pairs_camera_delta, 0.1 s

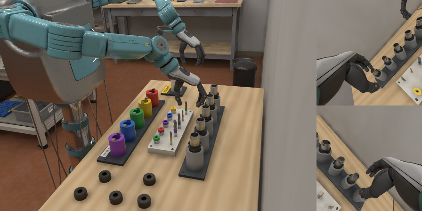R 108 -12 1025, 6 88 47, 98 3 -19, 48, tips 15 15 124, 24 78 126, 6 78 125. L 142 -188 1282, 6 88 47, -89 -16 42, 48, tips 15 -15 124, 24 -78 125, 6 -78 125. Base. Camera 702, -6 -88 -47

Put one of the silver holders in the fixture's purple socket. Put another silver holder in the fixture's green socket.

R: position x=+4 y=+28 z=-11 rotation rx=-0.2 ry=-3.1 rz=-1.6 grip=-3 thumb thumb_x=+0 thumb_y=+1 thumb_z=+0 index index_x=+0 index_y=-2 index_z=+0 middle middle_x=+0 middle_y=-1 middle_z=+0 | L: position x=+9 y=+37 z=-31 rotation rx=-0.2 ry=+2.8 rz=+1.2 grip=-2 thumb thumb_x=+0 thumb_y=-1 thumb_z=+0 index index_x=+0 index_y=+1 index_z=+0 middle middle_x=+0 middle_y=+1 middle_z=+0 | base forward=+0 left=+0 turn_left=+0.0
